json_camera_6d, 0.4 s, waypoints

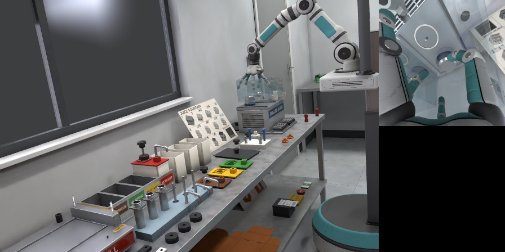R 429 -261 2363, 6 95 31, -84 -13 53, 158, tips 0 -114 132, 33 -15 146, 60 83 140, -61 82 139, -35 -16 147. Base. Camera 616, -14 -97 -21
{"arm": {"position": [0.429, -0.261, 2.363], "rotation": [-0.542, 0.294, -0.788, -0.839, -0.125, 0.530], "gripper": 0.158, "thumb": [0.000, -0.114, 0.132], "index": [0.033, -0.015, 0.146], "middle": [0.060, 0.083, 0.140], "ring": [-0.061, 0.082, 0.139], "little": [-0.035, -0.016, 0.147]}, "base": [0.000, 0.000, 0.000]}

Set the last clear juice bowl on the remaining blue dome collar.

{"arm": {"position": [0.433, -0.237, 2.367], "rotation": [-0.535, 0.307, -0.787, -0.843, -0.123, 0.524], "gripper": 0.158, "thumb": [0.000, -0.122, 0.124], "index": [0.047, -0.014, 0.146], "middle": [0.071, 0.094, 0.129], "ring": [-0.073, 0.093, 0.128], "little": [-0.050, -0.016, 0.147]}, "base": [0.000, 0.000, 0.000]}
